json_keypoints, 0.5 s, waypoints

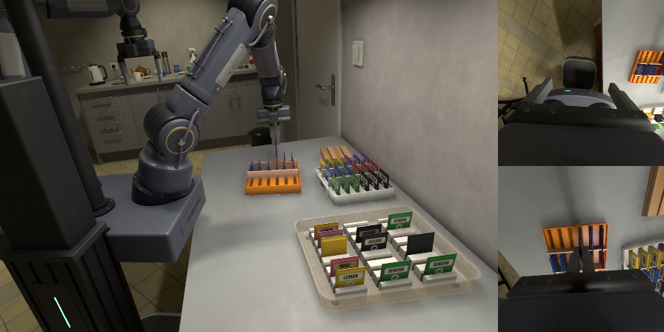R 408 -426 126, 0 0 -100, 5 -100 0, 5. L 378 -1 381, 0 0 -100, 0 -100 0, 110. Base. Camera -605 -508 500, 89 17 -41, 13 -99 -11
{"right": {"points": [408.7, -425.5, 245.7, 407.7, -413.4, 125.7, 408.9, -438.0, 125.7]}, "left": {"points": [377.8, -1.5, 501.0, 377.6, -66.3, 380.9, 377.6, 63.7, 381.1]}, "base": [0.0, 0.0, 0.000]}

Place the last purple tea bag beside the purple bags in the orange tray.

{"right": {"points": [405.5, -425.1, 209.1, 404.7, -412.6, 89.1, 405.9, -438.3, 89.1]}, "left": {"points": [377.5, -1.4, 501.1, 377.3, -66.2, 381.0, 377.3, 63.8, 381.1]}}
